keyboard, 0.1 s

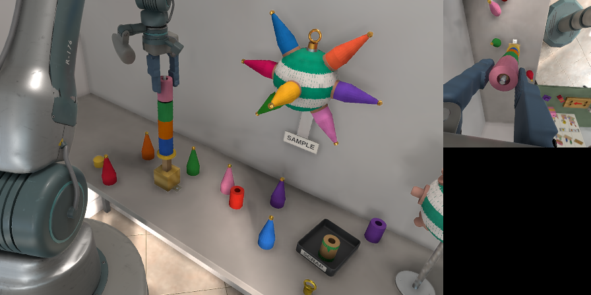R -154 425 900, 1 100 1, -74 1 -67, 43. Base. Camera 799, 4 57 82, 100 -7 0

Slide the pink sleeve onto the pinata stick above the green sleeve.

> a1 f1 x4
